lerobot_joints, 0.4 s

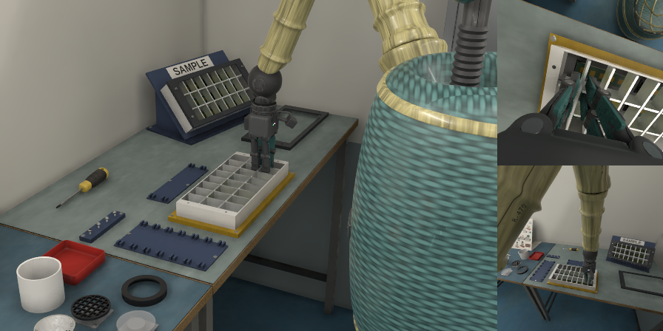R joints 157 32 -33 126 -34 -20 1, 454 -574 55, 0 0 -100, 22 98 0, 13. Torso joints 593. Base. Camera 185 1008 790, 17 -89 -42, -98 -20 2
{"j1.pos": 157.1, "j2.pos": 31.8, "j3.pos": -33.3, "j4.pos": 125.6, "j5.pos": -33.8, "j6.pos": -20.4, "j7.pos": 1.1, "grip.pos": 12, "t1.pos": 593.1, "forward.pos": 0.0, "left.pos": 0.0, "turn_left.pos": 0.0}

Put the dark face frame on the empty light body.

{"j1.pos": 159.7, "j2.pos": 31.1, "j3.pos": -33.9, "j4.pos": 125.9, "j5.pos": -33.2, "j6.pos": -22.6, "j7.pos": 0.6, "grip.pos": 12, "t1.pos": 593.3, "forward.pos": 0.0, "left.pos": 0.0, "turn_left.pos": 0.0}
